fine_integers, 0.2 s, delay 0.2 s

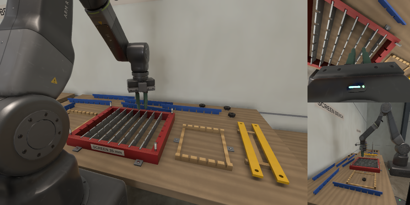R 491 -37 98, -1 0 -100, 55 -83 0, 20. Base. Camera -61 -279 345, 88 30 -36, 31 -95 -2
49133,-3701,9754,-30038,-9077,69,1976,0,0,0

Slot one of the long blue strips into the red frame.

61576,-4412,9051,-25018,-19033,26,1976,-5,-7,1
